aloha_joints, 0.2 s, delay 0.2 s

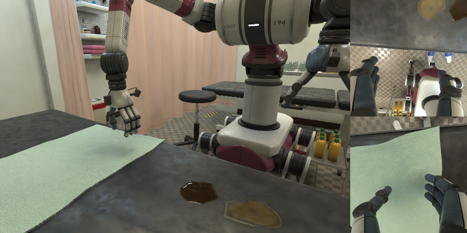R joints 141 26 8 97 -46 -26 -67, 595 -342 640, -3 0 -100, 0 100 0, 73, tips 0 -47 145, 23 43 146, 0 43 146, -23 43 146. L joints 159 45 31 139 92 52 -13, 452 235 774, 0 0 -100, 0 -100 0, 126, tips 0 76 145, 23 -74 147, 0 -74 147, -23 -74 147. Torso joints 74. Camera 1063 234 908, -77 -56 -30, -58 81 -1
[2.771, 0.793, 0.540, 2.419, 1.600, 0.912, -0.221, 1.00, 0.000, 0.076, 0.145, 0.023, -0.074, 0.147, 0.000, -0.074, 0.147, -0.023, -0.074, 0.147, 2.466, 0.447, 0.138, 1.691, -0.803, -0.451, -1.162, 0.58, 0.000, -0.047, 0.145, 0.023, 0.043, 0.146, 0.000, 0.043, 0.146, -0.023, 0.043, 0.146, 0.074]

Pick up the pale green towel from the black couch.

[2.769, 0.790, 0.540, 2.418, 1.600, 0.912, -0.219, 1.00, 0.000, 0.076, 0.145, 0.023, -0.074, 0.147, 0.000, -0.074, 0.147, -0.023, -0.074, 0.147, 2.261, 0.451, 0.265, 1.393, -0.760, -0.535, -1.266, 0.58, 0.000, -0.046, 0.145, 0.023, 0.045, 0.147, 0.000, 0.045, 0.147, -0.023, 0.045, 0.147, 0.074]
